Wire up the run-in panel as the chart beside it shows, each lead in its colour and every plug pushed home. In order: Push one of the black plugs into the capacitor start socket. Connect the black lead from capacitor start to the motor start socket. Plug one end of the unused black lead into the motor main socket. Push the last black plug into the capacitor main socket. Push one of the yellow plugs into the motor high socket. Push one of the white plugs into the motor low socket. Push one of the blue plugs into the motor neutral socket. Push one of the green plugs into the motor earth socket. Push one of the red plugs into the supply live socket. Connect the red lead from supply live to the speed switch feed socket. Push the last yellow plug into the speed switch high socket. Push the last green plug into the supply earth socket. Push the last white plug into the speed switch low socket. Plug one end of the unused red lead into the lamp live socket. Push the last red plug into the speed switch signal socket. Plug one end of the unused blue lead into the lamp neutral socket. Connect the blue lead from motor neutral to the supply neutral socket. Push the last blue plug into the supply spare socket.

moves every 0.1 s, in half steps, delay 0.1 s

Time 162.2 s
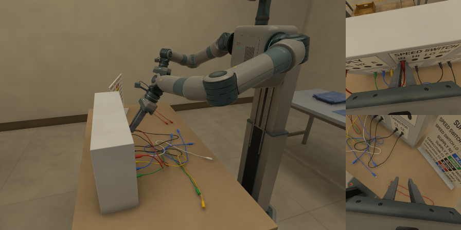C523 R472602589477594474425500566034e542559669 L450611461446583483469499595016e540543408

hold
L510490502
L527476508499500501500
L555462514
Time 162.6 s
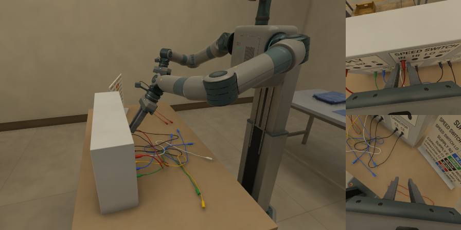C523 R472602589477594474425500566034e542559669 L451611461446583483469500595026e540543408

L589456523e512486478
L615460526499496501500e516490474
L634474513500488500500e520498472
L636492489500478500500
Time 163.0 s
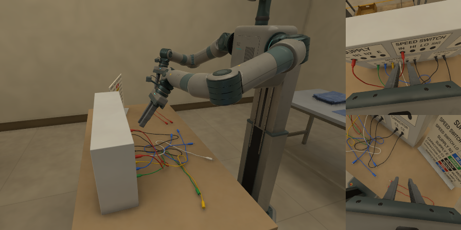C523 R473602589477594474425500566034e542559669 L465605465445582482468500595026e542541404

L624516454500466500500
L608536425499458499508
L594548405499452499500e546542464
L587552397499448499500e549540464
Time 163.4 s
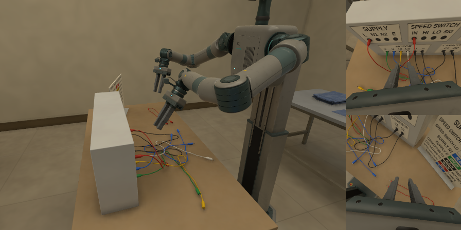C523 R473602589477594474425500566034e542559669 L484607458449582472451500587034e548545399

L586554396500448500500e553542466
L583552396500448500500e557542465
L585552397500448500500e559538463
L583552396499448499500e560536465
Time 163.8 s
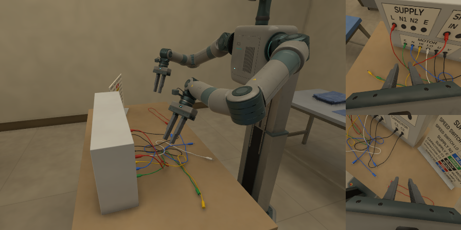C523 R472602589477594474425500566034e542559669 L497616442460582459428499570034e557551392

L585554397499448499500e562534466
L585554397497448500500e565532466
L586554399499448501500e567528466
L585552400499448501500e569524468
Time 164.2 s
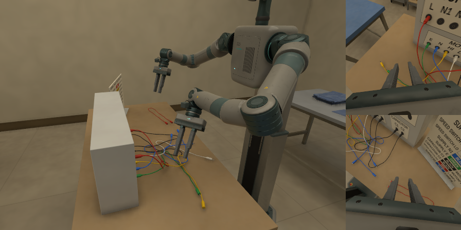C523 R472602589477594474425500566034e542559669 L512626423475582448410500543034e570558385

L585552400500448500500e570522469
L583554402499450499500e570518469
L582558403499452499500e570518472
L570562411500460500500e561516477
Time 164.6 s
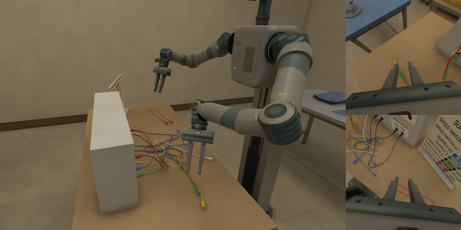C523 R473602589477594474425500566034e542559669 L524634409489582443402500519034e579561381

L547562428500472500500e546514484
L525554448
L512534472
hold
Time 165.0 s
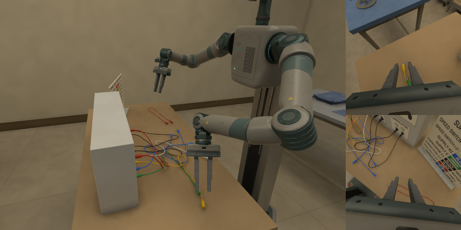C523 R473602588477594474425500566034e542559669 L531644398498581442400500504034e587563378

L503504497
hold
hold
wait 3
L501500501
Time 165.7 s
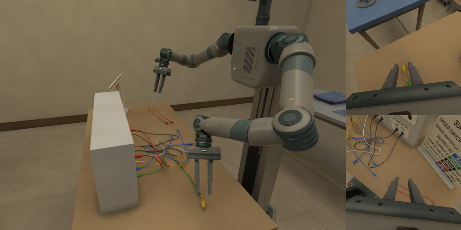C523 R473602588477594474425500566034e542559669 L531645397498581442400500503034e588564378

hold
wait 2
L504518499499498501496
L506538497499496501500
L506558497
